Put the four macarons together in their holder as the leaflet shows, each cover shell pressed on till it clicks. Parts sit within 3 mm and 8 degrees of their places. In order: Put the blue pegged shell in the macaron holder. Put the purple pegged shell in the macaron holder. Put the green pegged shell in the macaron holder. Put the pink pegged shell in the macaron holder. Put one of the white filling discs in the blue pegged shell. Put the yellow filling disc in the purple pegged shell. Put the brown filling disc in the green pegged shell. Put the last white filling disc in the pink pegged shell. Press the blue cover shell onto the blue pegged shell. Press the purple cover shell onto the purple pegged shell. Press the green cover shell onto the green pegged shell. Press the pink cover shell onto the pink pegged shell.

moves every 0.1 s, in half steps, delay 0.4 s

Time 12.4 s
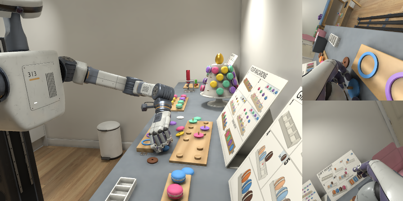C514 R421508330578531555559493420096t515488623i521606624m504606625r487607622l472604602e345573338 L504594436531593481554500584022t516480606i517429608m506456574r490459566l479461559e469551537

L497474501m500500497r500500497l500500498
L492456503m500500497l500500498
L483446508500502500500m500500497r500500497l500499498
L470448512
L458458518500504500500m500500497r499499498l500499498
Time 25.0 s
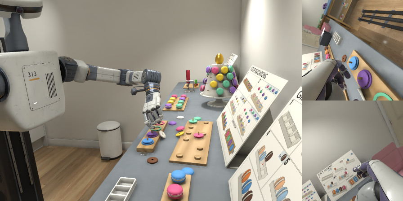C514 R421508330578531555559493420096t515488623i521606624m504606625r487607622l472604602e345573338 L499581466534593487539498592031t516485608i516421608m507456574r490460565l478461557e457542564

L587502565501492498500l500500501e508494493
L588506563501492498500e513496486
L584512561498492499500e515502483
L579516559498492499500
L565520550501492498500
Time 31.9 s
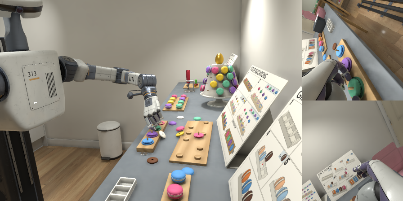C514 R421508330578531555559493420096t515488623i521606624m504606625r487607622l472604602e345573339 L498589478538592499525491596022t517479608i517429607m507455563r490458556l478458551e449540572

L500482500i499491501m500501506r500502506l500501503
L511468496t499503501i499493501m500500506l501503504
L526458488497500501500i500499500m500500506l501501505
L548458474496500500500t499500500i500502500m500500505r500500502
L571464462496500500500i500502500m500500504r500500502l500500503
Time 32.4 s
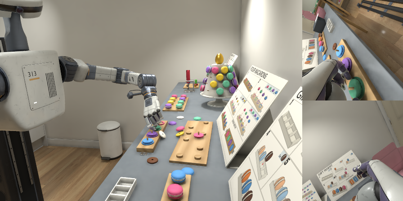C514 R421508330578531555559493420096t515488623i521606624m504606625r487607622l472604602e345573338 L498589478538592499525490596027t517483607i516426607m507456564r490458557l478459552e449540572

L585476456496500500500r500500502
L591488452496500500500r500500502e553508434
L589498451496500500500r500500502l500500501e550506431
L592502450494500499500e548508425
L588510453e542512425
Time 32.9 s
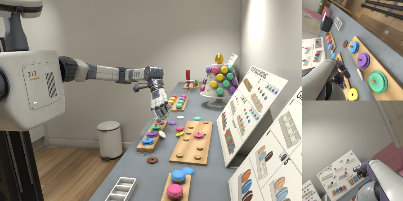C514 R421508330578531555559493420096t515488623i521606624m504606625r487607622l472604602e345573338 L506580474538592497525493597032t516485608i516421608m507456573r490460563l479461558e455539567

L586514454495500497500e537510425
L573520461495500497500
L556524471
L534520483496498498500
hold
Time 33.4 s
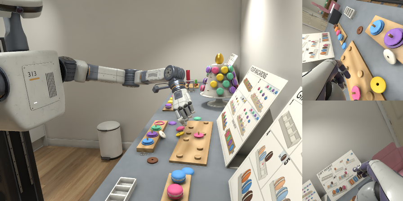C514 R421508330578531555559493420096t515488623i521606624m504606625r487607622l472604602e345573338 L528579462537593493525497597031t516485608i516421608m507456574r490460566l478461560e467542549

L503504499
L499502502500500500500
hold
L500500500
hold
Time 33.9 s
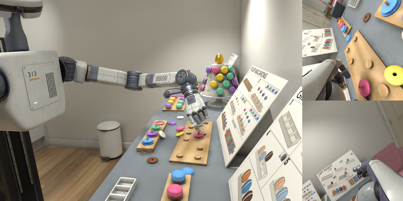C514 R421508330578531555559493420096t515488623i521606624m504606625r487607622l472604602e345573338 L540583455538592490525500597031t516485608i516421608m507456574r490460566l478461560e472544537

L500512500
L500524500
L500534500
L500532500
L500526500
L500518500
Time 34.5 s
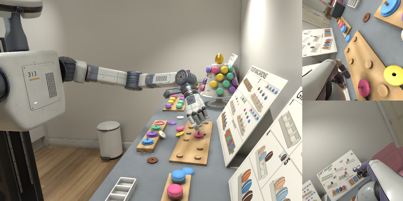C514 R421508330578531555559493420096t515488623i521606624m504606625r487607622l472604602e345573338 L540584455538592490525500597031t516485608i516421608m507456574r490460566l478461560e472544537

L500508500
hold
hold
hold
Lt501495499i500505500
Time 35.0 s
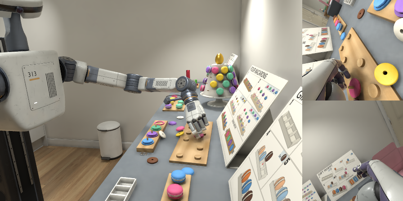C514 R421508330578531555559493420096t515488623i521606624m504606625r487607622l472604602e345573338 L540591455537592490525500597031t516485608i516421608m507456574r490460566l478461560e471547537

hold
L501502498
Lt501496500i501506500
hold
Lt501497500i501503500
Lt500499499i500502498
Lt500497498i501505497m500500497r500500497l501500498
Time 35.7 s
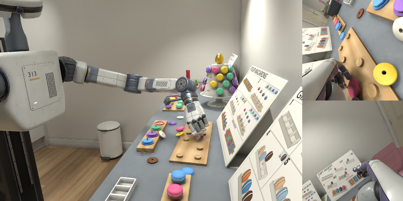C514 R421508330578531555559493420096t515488623i521606624m504606625r487607622l472604602e345573338 L540591455538592490525500597025t516481606i516426608m507456574r490460566l478461560e471547537

Lt500494498i501508496
Li501507498m500500497r500500497l501499497
L500496500t500493498i501508498m500500497r500500497
L500490500m500500497l501500498
L496474503m500500497r500500497l500500498
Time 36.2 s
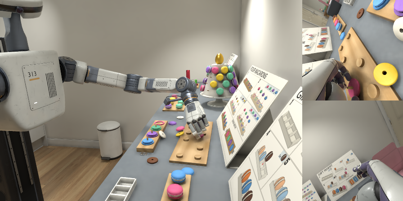C514 R421508330578531555559493420096t515488623i521606624m504606625r487607622l472604602e345573338 L540591455538592490525500597021t516479606i517429607m507456573r490460565l479461559e471547536

L490458511m500500497l500500498
L477446527t501493498m500500497r500499497l500500498
L458446547e480472566
L442454563m500500497r500499498l500499498
L433464573
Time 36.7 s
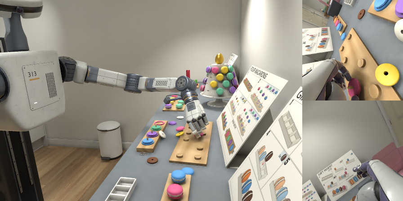C514 R421508330578531555559493420096t515488623i521606624m504606625r487607622l472604602e345573338 L540589455538592490525500597020t516478607i517430607m507456568r490460561l479460555e471547537

L428478574
L427486576m500499499r499499499l500499499
L426496578
L429500577
L430506575i501508498r500499499
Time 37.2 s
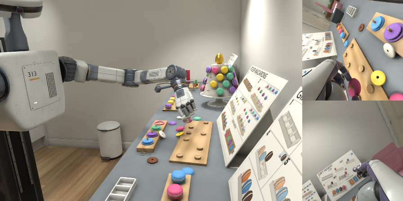C514 R421508330578531555560493420096t515488623i521606624m504606625r487607622l472604602e345573338 L529578467538592490525500597020t517478607i517430607m507456563r490459557l478459552e465541553

L432508570
L441514561
L456520548
L473518529
L487512514
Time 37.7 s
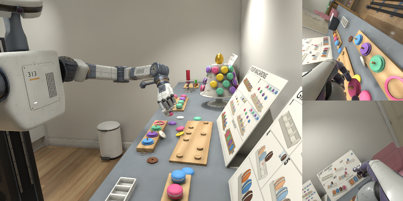C514 R421508330578531555559493420096t515488623i521606624m504606625r487607622l472604602e345573338 L512576485538592490525500597021t517478607i517430607m507455562r490458556l478458551e449538573

hold
hold
hold
L501514498505500504500
L504528497508500506500t499492497
